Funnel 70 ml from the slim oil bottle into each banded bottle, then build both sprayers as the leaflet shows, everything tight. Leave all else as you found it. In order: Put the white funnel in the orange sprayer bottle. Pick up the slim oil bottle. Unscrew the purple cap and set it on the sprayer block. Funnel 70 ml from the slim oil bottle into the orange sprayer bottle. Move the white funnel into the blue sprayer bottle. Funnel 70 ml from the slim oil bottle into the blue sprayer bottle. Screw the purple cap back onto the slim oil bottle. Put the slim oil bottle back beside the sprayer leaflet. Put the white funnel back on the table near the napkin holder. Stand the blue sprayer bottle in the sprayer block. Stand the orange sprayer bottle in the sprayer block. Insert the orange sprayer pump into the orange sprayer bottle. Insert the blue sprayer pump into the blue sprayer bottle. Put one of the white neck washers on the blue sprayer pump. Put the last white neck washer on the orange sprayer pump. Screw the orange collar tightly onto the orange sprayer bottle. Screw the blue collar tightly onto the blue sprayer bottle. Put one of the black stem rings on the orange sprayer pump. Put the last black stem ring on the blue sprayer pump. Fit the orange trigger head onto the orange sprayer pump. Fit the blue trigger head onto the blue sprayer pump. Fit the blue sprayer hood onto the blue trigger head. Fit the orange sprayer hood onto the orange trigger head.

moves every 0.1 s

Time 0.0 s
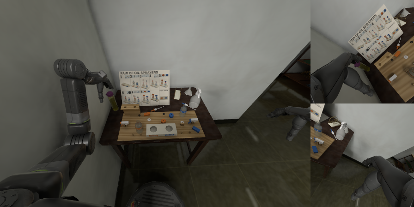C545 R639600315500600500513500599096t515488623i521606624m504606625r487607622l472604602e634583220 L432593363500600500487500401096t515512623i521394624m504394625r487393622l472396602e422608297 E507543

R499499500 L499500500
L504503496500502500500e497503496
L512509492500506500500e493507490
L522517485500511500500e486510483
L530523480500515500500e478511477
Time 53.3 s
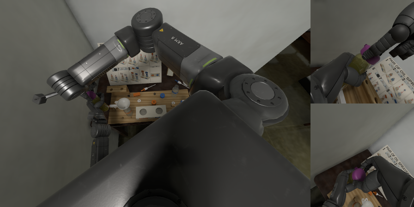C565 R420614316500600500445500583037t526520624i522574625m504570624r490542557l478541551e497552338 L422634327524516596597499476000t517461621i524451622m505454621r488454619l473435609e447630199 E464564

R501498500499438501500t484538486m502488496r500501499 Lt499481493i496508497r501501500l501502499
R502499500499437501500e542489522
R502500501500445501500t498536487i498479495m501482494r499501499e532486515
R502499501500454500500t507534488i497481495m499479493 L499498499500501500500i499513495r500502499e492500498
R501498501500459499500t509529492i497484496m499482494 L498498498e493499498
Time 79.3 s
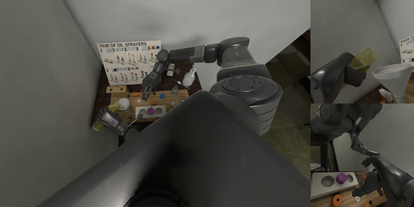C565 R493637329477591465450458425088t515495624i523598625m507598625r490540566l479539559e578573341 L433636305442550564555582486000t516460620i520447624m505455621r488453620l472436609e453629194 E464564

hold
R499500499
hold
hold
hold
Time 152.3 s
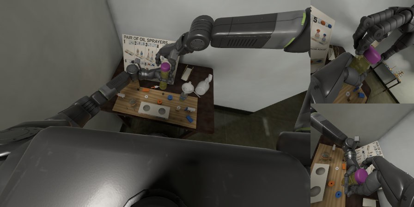C565 R514599347500600500422500563066t515506624i524587625m506587625r490540566l479539560e602531299 L523617340575513435434503425000t517460620i520449623m505456621r488454620l472438609e422609293 E506564

R500499501500463501500e506532502
R500499500500461500500e500547507
R500499499500459500500t500503500i500498500m500498500e494554508
R500499500500453500500t500506500i500495500m500495500e479551513
R500500499500446500500t500506500i500495500
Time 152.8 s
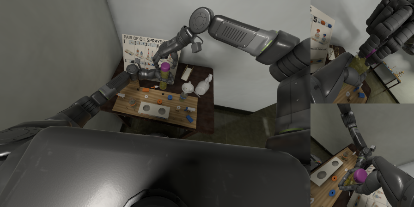C565 R514599347499600499400499497059t515510624i524584625m506584625r490540566l479539560e600552302 L523617340575513435434502425000t517460620i520449623m505456621r488454620l472438609e422609293 E506564

R499499499500448500500t500505500i500495500m500495500
R499499499500456500500t500502500i500499500m500499500
R499499499500473500500t500513499i499493500m500494499r500500499l500501498
Rt500502500i500496500m500497500r500500501l500501500
Rt500504500i500495500m500496500r500500501
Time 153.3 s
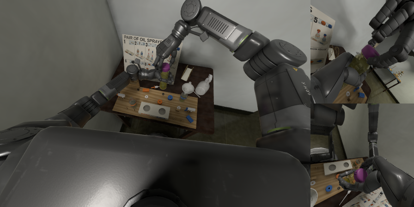C565 R514599347499600499414498448046t515517624i523577625m506578625r490540566l479540559e587557308 L523618339575513435434503425000t517460620i520449623m505456621r488454620l473438609e422609293 E506564

Rt500497500i500495500m500496501r500500501l500500501
hold
Ri501500500m500496500
Rt501514498i500494499m500495498r500500498l500500499
Rt502530493i499487497m500489496r500500497l500500497
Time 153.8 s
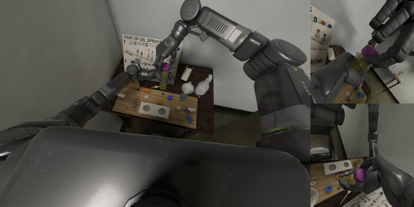C565 R514599347499600499414499449041t516517624i524574625m506574625r490540566l479539559e586557308 L524618339574513435434502425000t517460620i520449623m505456621r488454620l473438609e422609293 E506564

Rt503540487i498480495m499483494r500500497l501500497
Rt503537488r500500497
R500499499500510500500i497480495r500500497l501501498
R500499499500523500500t503532490i497482495m500484495r500500497l500500498
R501499499501539500500t502528493i498485497m500487497r500500497l500500498e534495485
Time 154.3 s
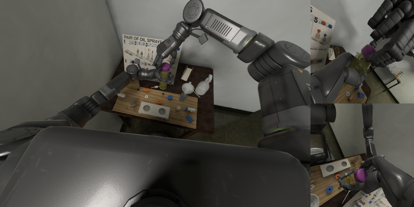C565 R514599347500600499406499466039t515519624i524573625m506574625r490540561l479540555e590557307 L523618340575513435434503425000t517460620i520449623m505456621r488454620l473438609e422609293 E506564

R501499498501551500500t502521496i499489498m500491498r500500497l500500498
R501499498500553500500t501512498i499493499m500495499l500501498e536480481
R501499498500549501500t501509499i499494499m500496499r500501497l500501498
R500499499500545501500t501507499i499496499m500498499l500501498
R499500499500543501500t502509499i499495499m500496499e508488494 Le500500501
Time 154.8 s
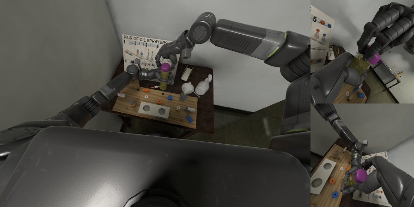C565 R514599347499600500411499546041t514518624i524574625m506574625r490541557l478541552e604549300 L523618340574513434434502425000t517460620i520449623m505456621r488454620l473438609e422609293 E506564

R499500499500542500500t502514498i499493499m500494499r499501499l500501499e501507499
R499500498500542500500t503520496i498489498m500490498r499502500e494526503
R499500499500548500500t504531492i498484497m500486496e485533508
R500500499500555500500t505540486i498479494m499481493r500501500
R499499499500560500500r500501499
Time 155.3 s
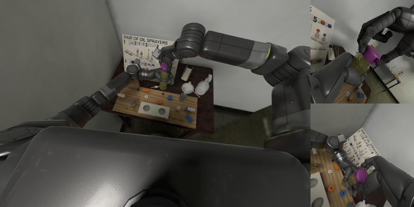C565 R514599347499600500472499596039t514519624i525572625m506574625r490543557l478542551e600557302 L523618340575513435434503425000t517460620i520449623m505456621r488454620l473438609e422609293 E506564

R499499499500562499500t506540486i497479494m499480493
R498500499500563499500e446498524
R499500499499563499500e445478522
R499500498500554499500e451465517
R500499498500541498500e462466510 Le500499502
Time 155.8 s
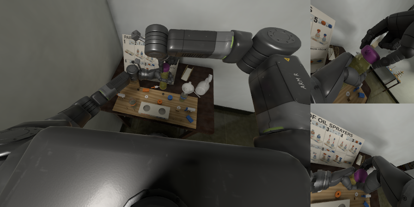C565 R514600347499600502563499577039t514519624i524572625m505573625r490543556l478542551e577551312 L523618340575513435434503425000t517460620i520449623m505456621r488454620l473438609e422609293 E506564

R501499498499530499500e471473506 Le500499501
R501499498499527500500e476477503
R501499498499526500500e476478502
R500499498499526500500t505531491i498483496m500485495r500500499l500500499e476480501
R500499499499526500500t506534489i498482495m500483494e477482500
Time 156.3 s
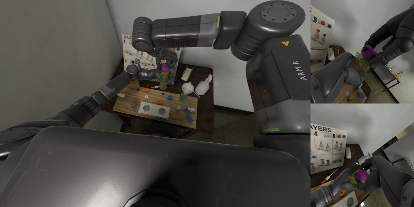C565 R514599347500600501591499542039t512519624i524572625m506574625r490543556l478542551e565539313 L523618339574513434434503425000t517460620i520449623m505456621r488454620l473438609e422609293 E506564

R500500499500526500500t509538487i497480494m500481493e478488500
R500499499500526500500t511540485i497479494m500479492
R500499498500526500500
R501500498499527500500t515539485m498478492
R501500498499527500500t517539486e485503500
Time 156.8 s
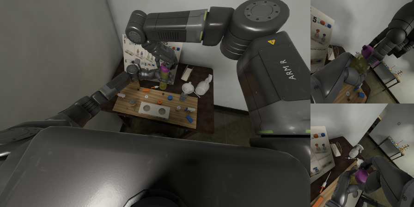C565 R514600347502600501600498500037t506521623i526571625m507575625r490543555l478542550e557538314 L523618339574513434433503426000t517460620i520449623m505456621r488454620l473438609e423609293 E506564

R500499498500520501500t519539486i495480494m498477492
R500499498500510501500t521539486
hold
Rt523539485
hold
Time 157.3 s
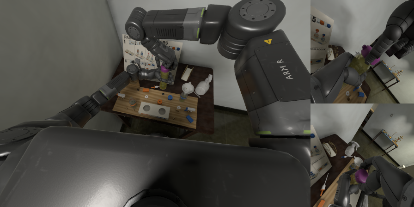C565 R514600347502600501599499488037t506521623i526571625m508575625r490543555l478542550e554538314 L523618339573513433433503426000t517460620i520449623m505456621r488454620l473438609e423609294 E506564

Rt524540485i494479494 L502499501500497501500
L502499501500494501500
L502499502500491501500
L502499502500489501500t504474487i500518492
L502499502500490501500
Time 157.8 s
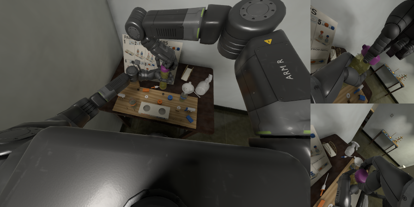C565 R514599347502600501599499489037t508521624i525571625m507575625r490543555l478542550e555538314 L524618340579513440439503421000t517460620i520449623m505456621r488454620l473438609e421610291 E506564

L502499501500492501500
hold
hold
Rt517537488i496480494m498479493
Rt511517497i497491498m498490497
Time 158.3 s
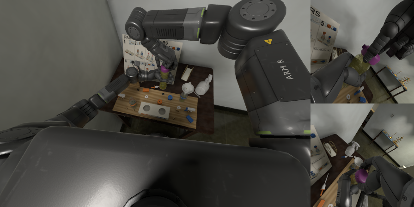C565 R514599347501600501599499489037t507521624i526571625m507575625r490543555l478542550e555538314 L524618340581513442442503419000t517459619i519449624m505457621r488454620l473438609e420611290 E506564

Rt501500500i500501500m501500500
Rt501499500m500501500
Rt502498500i500502500m500501500
Rt502498500i499502500m500501500 Lt503475489
Rt501496500i499503500m500503500
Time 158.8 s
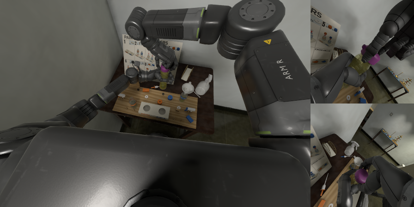C565 R514600347501600501599499487044t507518623i526575626m508578626r490543555l478542550e554538314 L524618341582513444444503418000t517460620i519449624m505457621r488454620l473438609e420611290 E506564

Rt504491501i499509500m500509500r500498504l501498502
Rt505493501i498510500m499508500r500499504l501498505
Rt506496501i498506500m499503500r500498507l501497505
Ri499501500m499498500r500499504l500499505
R501498498500495500500t503501500i500498500r500500502
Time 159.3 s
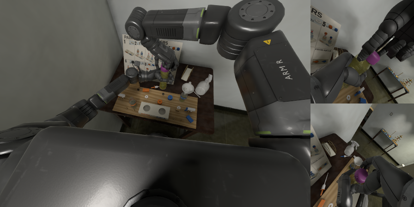C565 R514600347501600500599499487058t514510625i524584626m506584626r490540562l478539556e554538314 L524618341582514444444502417000t517460620i519449624m505457621r488454620l473438609e419611290 E506564

R501497497501487500500r500500502l500501503
R501496497501481501500r500499503l501500502
R501496497501480501500
R500497497501485500500r500500502l500500501
R501498498501492500500l500500501
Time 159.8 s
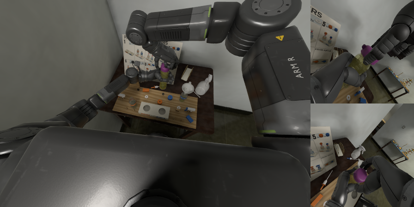C565 R514599346500600502599499514056t515511624i524582626m506583626r490540565l479539559e558535313 L524618341582514444444502417000t517460620i519449624m505457621r488454620l473438609e419611290 E506564

hold
hold
hold
Rt500503500i500496500m500496500
Rt500509500i500491500m500490500
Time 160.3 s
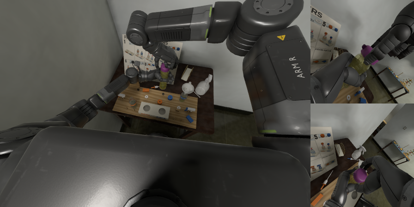C565 R514599347500600502599500515053t515513624i524580626m506581626r490540566l479539560e559535313 L524618341582514444444502417000t517460620i519449624m505457621r488454620l473438609e419611290 E506564

Rt500506499i499497499m500497499
Rt501519497i499491499m500491498r500500498l500500498
Rt503530492i498486497m499487496r500500497l501500497
Rt503535488i498481496m499483494
Rr500500497l501501497 Lt501483494i500512495l500501500
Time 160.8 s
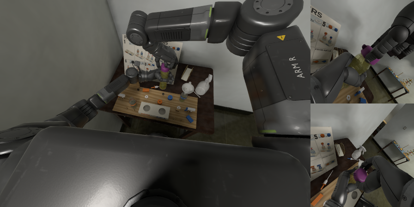C565 R514599347500600502599500515039t515522624i524576625m505575625r490540563l479539557e559535313 L524618341582514444444502417000t517460620i519449624m505457621r488454620l473438609e419611290 E506564

Rt504535488i498478495m500481494r500500497 Lt500496499i500503499m500501500
Rt503533489i498479496m500482495l500500498 Lt500501500i500499500m500499500r500499500l500499500
Rt503529490i498482496m500484495r500500497l500500498 Li500499500m500498500r500498500l500498500
Rt502525493i498485497m501487497l500500498 Lt500500499i500499499m500497500r500497500l500497500
Rt502519496i499488498m501490498r500501497l500501498 Lt500500499i500499499m500497500r500497500l500497500
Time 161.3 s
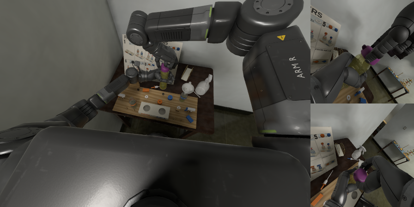C565 R514599347500600502599500515039t515522624i524576625m506575625r490540559l479540553e559535313 L524618341582514444444502417000t517464620i519445624m505455621r488451620l472436609e419611290 E506564

Rt501514497i499491498m501492498l500501498 Lt499508501i500491500m500492501r500489501l500493500
Rt501512498i499492499m500494499l500501498 Lt498518503i501482501m500480503r499478502l500489500
Rt501510498i499494499m500495499r499501499 Lt498527504i502477502m500476504r499474501l500485500
Rt501512498l500501499 Lt498529502i501481501m499475503r500482501l501488500
Rt502516497i498492499m500493498r500501499 Lt499517501i501490501m499483502r500488500
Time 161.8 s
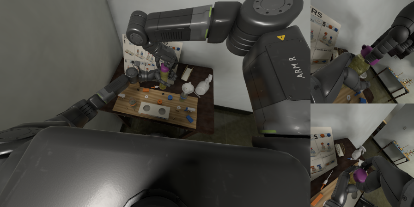C565 R514599347500600502599500515040t515520624i524576625m506575625r490542557l478542551e559535313 L524618341582514444444502417056t515494624i521420625m505426625r488424622l473419609e419611290 E506564

Rt502519495i498490498m500491497r500502499 Lt500502500i500497500m499490500r500493500l500496500
Rt502520495i498489498 Lt500493500l500498500
Rt502521495 Lt500492500
Rt502523494i499488497m500490497 L499499500t500501500i500494500m500493500r500494500l500494500
L493499504t500505500i500492500m500491500r500492500l500493499
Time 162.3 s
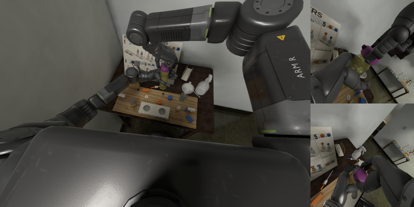C565 R514599347500600502599500515039t515521624i524575625m506574625r490543556l478542551e559535313 L524618341582514444444502417060t515491624i521416625m504416625r487415622l472412609e419610290 E506564

Ri499487498 L487499508t500506500
Rt502524494i498487498m500489497 L483499511
L480499513l500499500
L473499518
Rt502521495i498488498m500490498 L469499521
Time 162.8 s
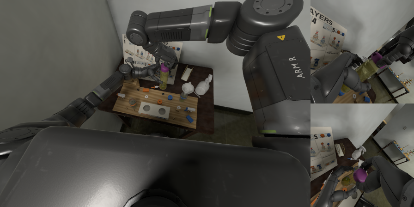C565 R514599347500600502599500515039t515521624i524575625m506574625r490543556l478542551e559535313 L513618348582514445444502417070t515496624i521411625m504411625r487411621l472408608e417609291 E506564

Rt502520495i498489498m500491498 L470499520
Rt502519496 L477499515
Ri499490498m500492498 L488499508
Rt502518496
hold
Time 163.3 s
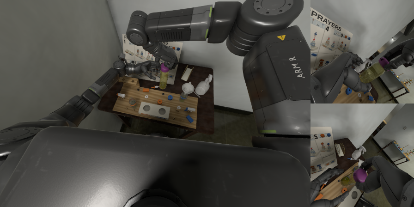C565 R514599346500600502599500515040t515520624i524575625m506574625r490543556l478542551e559535313 L505618354582514444444502417070t515496624i521411625m504411625r487411621l472409608e416607292 E506564

hold
hold
hold
hold
R501497496500490500500e503489498
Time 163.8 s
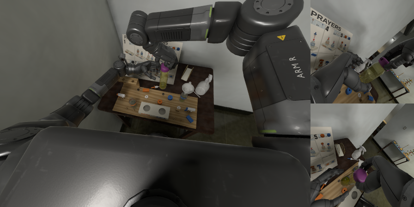C565 R514599346500600502599500515040t515520624i524575625m506574625r490543556l478542551e559535313 L505618354582514444444502417070t515496624i521411625m504411625r487411621l472409608e416607292 E506564

R502495493500479500500e507472494
R503493491500470500500e512467492
R504493490499467499500e518474492
R504493489499466499500e523483493
R504493490499466500500e529492494
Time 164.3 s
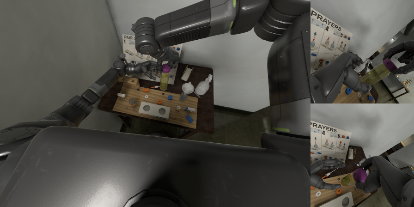C565 R515596343500600501578499563040t515520624i524575625m506574625r490543556l478542551e566523310 L505618354582514444444502417070t515496624i521411625m504411625r487411621l472409608e416607293 E506564

R504493490500466500500e532497494
R503493491500466500500e532496492
R503492490500466500500e531494490
R503493490499466500500e533494488
R503493490499466500500
